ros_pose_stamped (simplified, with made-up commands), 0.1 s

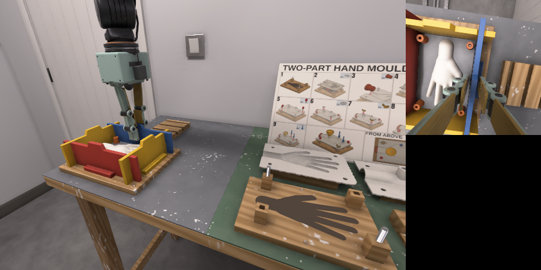R 770 193 73, 0 0 -100, 78 -63 0, 24. Camera 164 131 308, 88 -24 -41, -27 -96 -2
pose: {position: {x: 0.7705, y: 0.1928, z: 0.0728}, orientation: {x: 0.901, y: 0.433, z: -0.001, w: 0.000}}
gripper: {position: 0.0241}

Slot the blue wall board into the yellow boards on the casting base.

pose: {position: {x: 0.7705, y: 0.1928, z: 0.0938}, orientation: {x: 0.902, y: 0.433, z: -0.001, w: -0.001}}
gripper: {position: 0.0641}
